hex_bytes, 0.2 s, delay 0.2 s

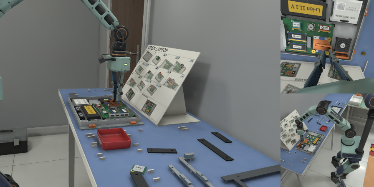R -88 286 1112, 0 100 1, -71 0 71, 14. Base. Camera 329, 2 23 97, 100 -7 0

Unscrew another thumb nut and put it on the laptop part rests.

8018008087FA8052C8FFF800800800
